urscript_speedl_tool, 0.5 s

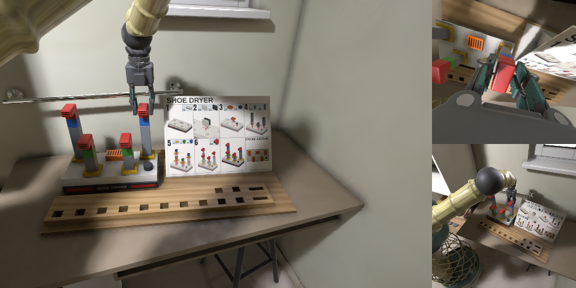R -224 360 828, 0 100 2, 99 0 17, 40. Camera 633, 3 51 86, 100 -6 0

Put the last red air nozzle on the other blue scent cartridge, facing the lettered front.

speedl(in_tool([0.001, 0.000, -0.065, 0.00, 0.00, 0.00]), a=5)
rq_move(165)
